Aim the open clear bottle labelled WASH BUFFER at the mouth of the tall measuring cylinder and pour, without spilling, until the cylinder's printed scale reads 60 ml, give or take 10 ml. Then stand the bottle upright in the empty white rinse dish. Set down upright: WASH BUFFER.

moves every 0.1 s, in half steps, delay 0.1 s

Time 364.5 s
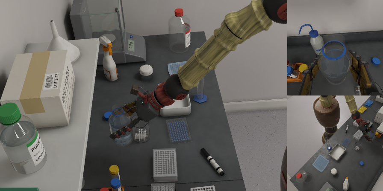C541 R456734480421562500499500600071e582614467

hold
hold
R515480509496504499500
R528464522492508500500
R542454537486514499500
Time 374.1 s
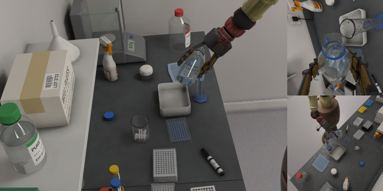C541 R525723541430571494571570489071e615592493

hold
hold
hold
hold
hold
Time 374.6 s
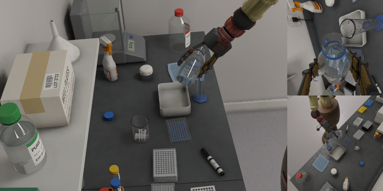C541 R525723541430571494571570489071e615592493

hold
hold
hold
hold
hold
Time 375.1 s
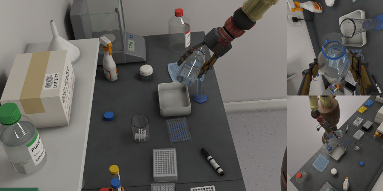C541 R525723541430571494571570489071e615592493

hold
R503494496502498500500
R500490490506494501500
R499488484510490502500
R501488474516486503500
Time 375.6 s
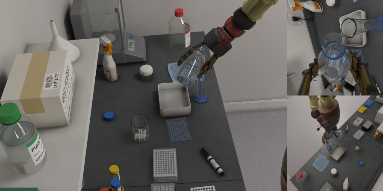C541 R525722540429571494571570493071e616592492

R505490466522482504500
R511492463526478503500
R517496465528476503500
R520500469530474504500
R521504474530474504500
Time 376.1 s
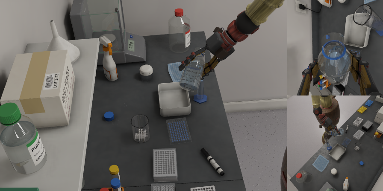C541 R526721532428570497568571521071e618590486

R523508474528474503500
R523508476528474503500
R521510478530476504500
R521510478530476504500
R523514478530474504500e497506504
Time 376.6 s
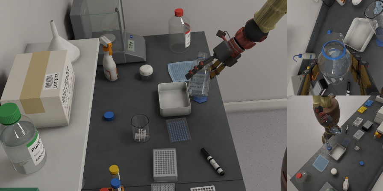C541 R531725527427568498557563553071e620590484

R522512482530474504500e497506507
R521516486530474504500e494506509
R521518484530476504500
R520520483530476504500
R519518485530474502500
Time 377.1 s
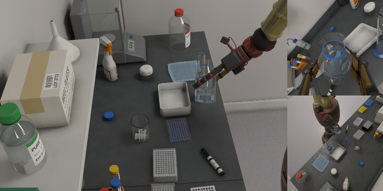C541 R536730523424565499539546579071e620592486

R517520487530474502500
R516522489530474504500
R516528489530474504500
R514528489530476504500
R512530490530476502500
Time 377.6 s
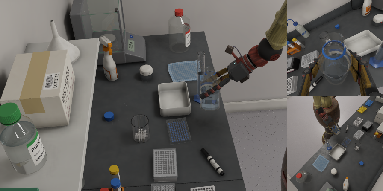C541 R540737520423563498517523596071e618597490

R510534492528476501500
R509544494526478503500
R507556497522482502500
R505568497514488501500
R502570498
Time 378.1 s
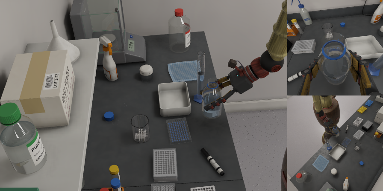C541 R541749519421561498498501600071e612608499

R504560499
R504544499
R505528497
R505518495
R505510497
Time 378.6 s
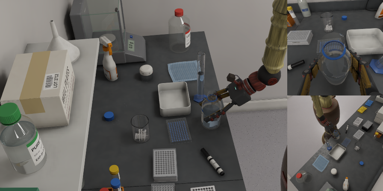C541 R541763519421561497497500600071e607618507

R502506498
hold
hold
R502500498502500500527
hold
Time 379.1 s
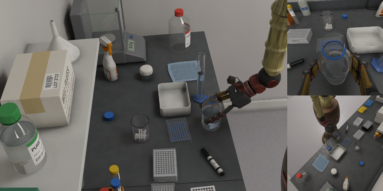C541 R541764518421561497497500600071e606619508

hold
hold
hold
hold
hold
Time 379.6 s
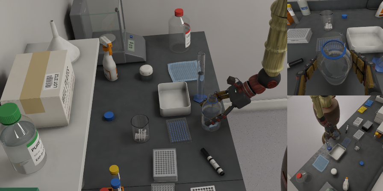C541 R541765519421561498497500600097e606619508

hold
R502496498
R515488499
R529476499
R545462501
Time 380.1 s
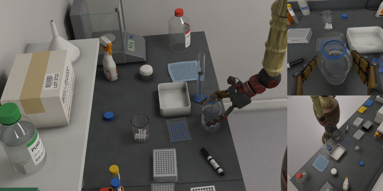C541 R543764519421561498497500600099e609617507

R556454503
R570448507
R575444513
R575440525499496504500
R570440536498490508497
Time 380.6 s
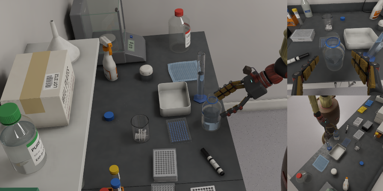C541 R559751521421561498497500600099e625606503

R559444554498488512500
R548448568497486516492
R531454579497484518500
R520458587497484518488
R503464590497484518500
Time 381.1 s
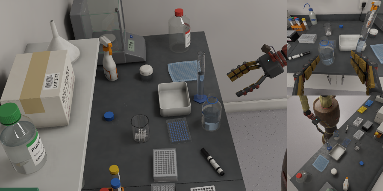C541 R571739537415550487486501599088e636606513

R493468590497484518495
R479474590497484518500
R469482586499488516493
R458490569499492514500
R454496550500494510493
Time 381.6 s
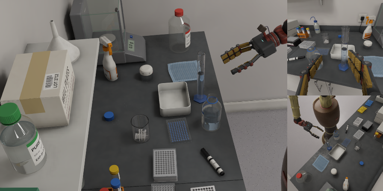C541 R566733561411538474472501596075e634617528

R454500526
R462504507
R478502498500502502500
hold
hold
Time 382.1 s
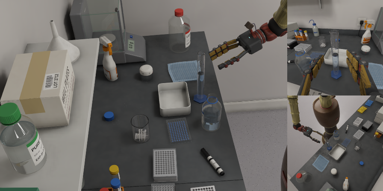C541 R556734566410534472470500595070e630621532

hold
R491502494
R478506490500500500497
R464510485
R456512483500498500492
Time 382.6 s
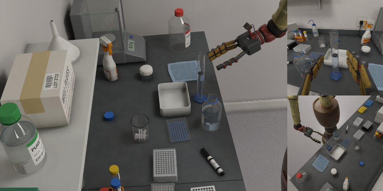C541 R553735565410534472470500595070e627622532

R451514480
R449516480500500500491
R455514481502500500500
R463510483502500500493
R474504487
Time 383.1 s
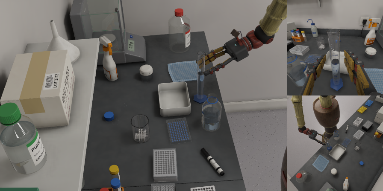C541 R540740561411534471469500595056e619625532

R483502493
R493500497
hold
hold
R503496496500500500474
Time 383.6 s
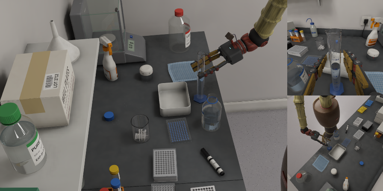C541 R537741560411534471469500595052e617626532

hold
hold
R502496498
hold
hold
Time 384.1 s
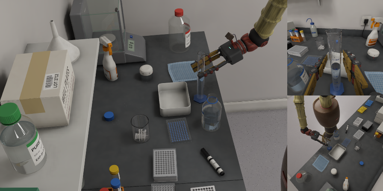C541 R537741559411535471469500595041e617626532

hold
hold
R502496498500500500492
hold
hold
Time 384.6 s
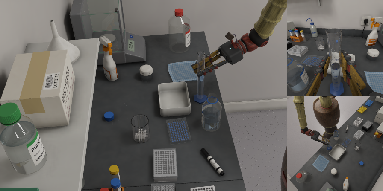C541 R537741560411534471469500595031e617626532

hold
hold
hold
R503484496
R503470496500500500504
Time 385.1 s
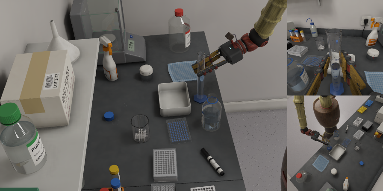C541 R537741560411534471469500595030e617625531

R503450494502500502500
R503442493506500503500
R504444491517502505500
R504452491529502508500
R505460487533504508500
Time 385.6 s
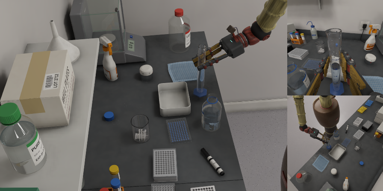C541 R537730558410534475470492595030e620616523

R503464484533504508500
R504474480535504509500
R505482476535504509500e503482472
R507494473535504509500e500490480
R507502475535504509500e496498487
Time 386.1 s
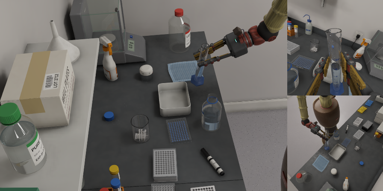C541 R538724554406533489476461589030e622609514

R507512477535506509500
R504514478535506509500
R506518479535504509500
R506520481535504509500
R505522483535504509500
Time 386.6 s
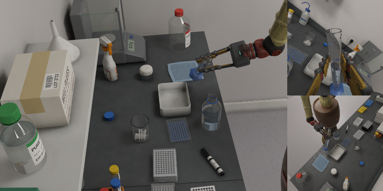C541 R539728549404526502483433573030e621613513

R505522483535504509500
R505522483537506509500
R505524483535506509500
R505524485531504508500
R505520487525502507500
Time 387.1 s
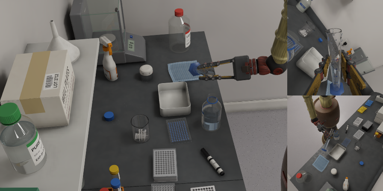C541 R539735545402516513493413549030e617623516

R504514491520502504500
R503508493514502503500
R503502494
hold
R503496496502500500500
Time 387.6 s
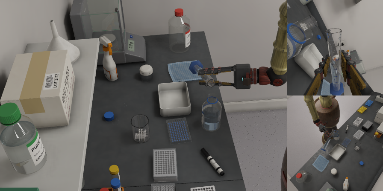C541 R540738543402511516496408538030e615628518

hold
hold
R500496498506500501500
R500494498510500502500
R501496496514500503500
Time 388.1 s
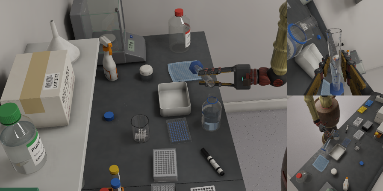C541 R539738543402510516496407536030e615628518

R503498493518500503500
R504502491522500504500
R502502490524502505500
R502496492522500504500
R502492492520500502500
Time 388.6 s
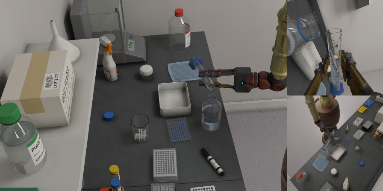C541 R539739542402504518500402520030e613633519

R503486496518500501500
R503486496516500503500
R503488496512500502500
R502490498508500502500
hold
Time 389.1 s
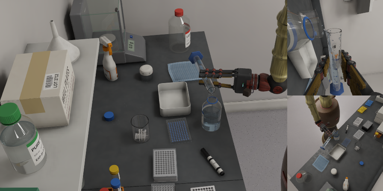C541 R539737541402500518501400507030e613634518

hold
R503496496502500500500
R503496496504500501500
hold
hold
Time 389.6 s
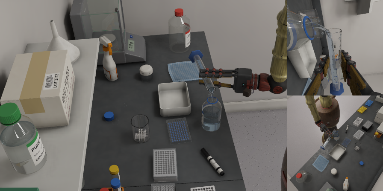C541 R539737541402499518502400505030e613634518

R502494498
R502496498
R502502498492500498500
R502510498480500498500
R502516498472500497500
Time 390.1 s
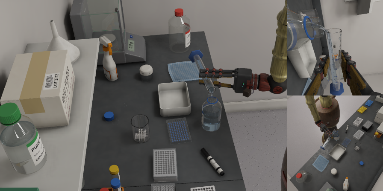C541 R539738541402501518501400510030e613633519

R503516496468500496500
R503510496471500494500
R501502496478500496500
R503498496488500498500
hold
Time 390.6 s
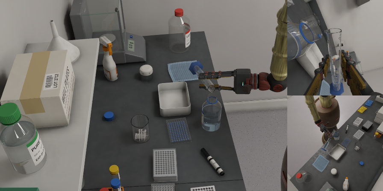C541 R539741541402509517497406534030e613631519

hold
hold
hold
hold
hold
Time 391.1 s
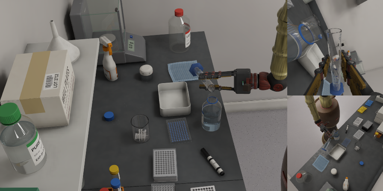C541 R540741541402510517497406535030e613631519

hold
hold
hold
hold
hold
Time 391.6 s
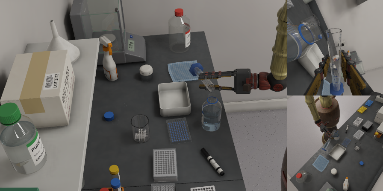C541 R540741541402510517497406534030e613631519

hold
hold
hold
hold
hold
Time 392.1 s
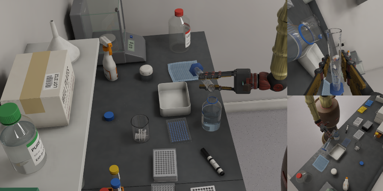C541 R540741541402510517497406534030e613631519

hold
hold
hold
hold
hold
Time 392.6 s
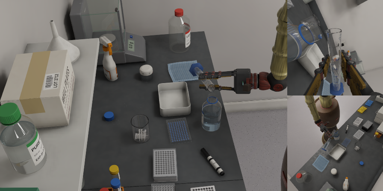C541 R540741541402510517497406534030e613631519

hold
hold
hold
hold
hold
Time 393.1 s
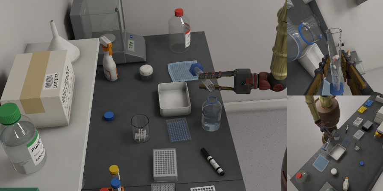C541 R540741541402510517497406534030e613631519

R502488500494498499500
R501478504486498497500
R500470508478498496500
R500470508475496493500
R500468510471494492500
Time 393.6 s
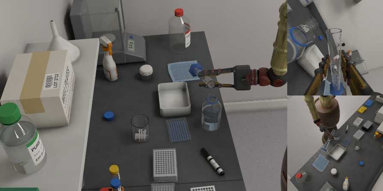C541 R539738542402514514494411545030e616624516

R500468512469494492500
R499468514467496492500
R499468516467496492500
R501470515467496494500
R501474515467496494500
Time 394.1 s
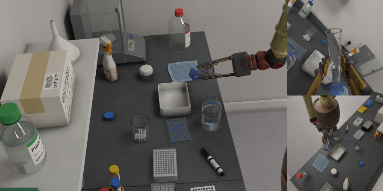C541 R539731546403525504484429569030e620614513

R499474516467496492500
R499474518467494492500
R498476520467494494500
R500482522467496494500
R499484524467496492500
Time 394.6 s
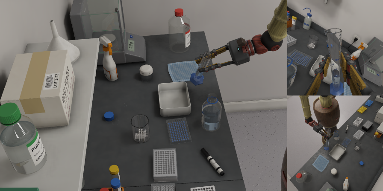C541 R538726551406532491476455586030e622610514

R499488524467496492500
R497498524467496492500
R498510522467496494500
R499522518465496493500
R502530513467496494500
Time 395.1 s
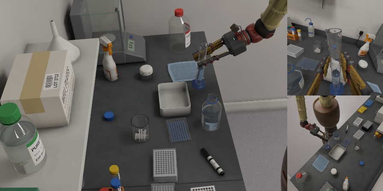C541 R537727558409534477470486594030e620615523

R503538505478498496500
R502544500492500498500
R503538496
R503526496
R502518498
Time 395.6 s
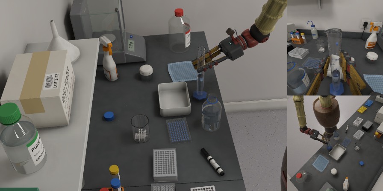C541 R537737560410534471469499595030e618623531

R502514498
R502510498498500498500
R502506498
R502502498500500500500
hold
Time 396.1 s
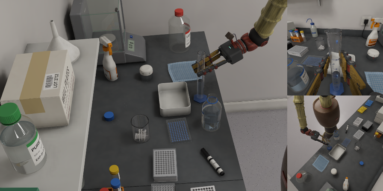C541 R537741560411534471469500595030e617626532

hold
hold
R502498498500500500530
hold
hold
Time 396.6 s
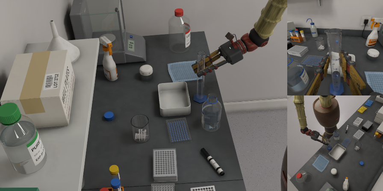C541 R537741560411534471469500595030e617626532

hold
hold
hold
hold
hold
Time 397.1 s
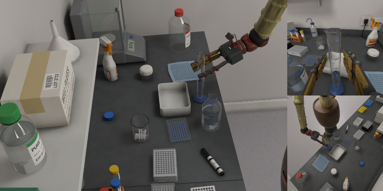C541 R537741560411534471469500595060e617626532

R510494500500500500506
R524488505
R541480510500500500508
R557474511
R573472510500500500509
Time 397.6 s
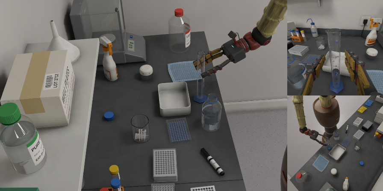C541 R542739561411534471469500595063e622624532

R585470502
R588474487501500496508
R585482463502502490500
R573492439505504487512
R556502419505506485500
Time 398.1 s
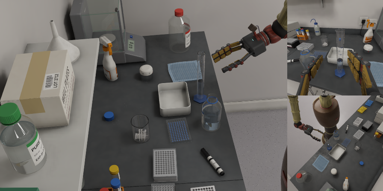C541 R563734558412538473471500596079e634614525

R540512410503506482511
R527520405503506482500
R512526407503506482511
R498532408503506484500e483478460
R485536418503504486511e475490471
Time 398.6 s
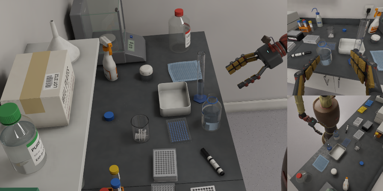C541 R571739536416551481477500597098e635605511

R475536432502502488500e469502484
R471534452502502492512e467510494
R471524470e469512504
R481516484
hold
